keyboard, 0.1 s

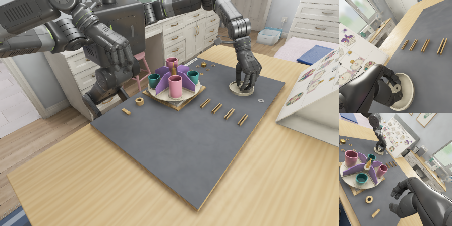R -167 265 533, 0 100 0, 96 0 -28, 15, tips 15 32 124, 24 62 125, 7 62 126, -10 41 66, -21 39 59. L 280 426 644, 0 100 0, -33 0 94, 18, tips 15 -27 125, 25 -59 126, 7 -61 126, -10 -40 66, -21 -39 59. Base. Camera 1341, -3 66 75, 100 5 0

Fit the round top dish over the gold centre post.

L> r1 x17 thumb 0 -4 -2 index 0 2 -1 middle 0 1 -1
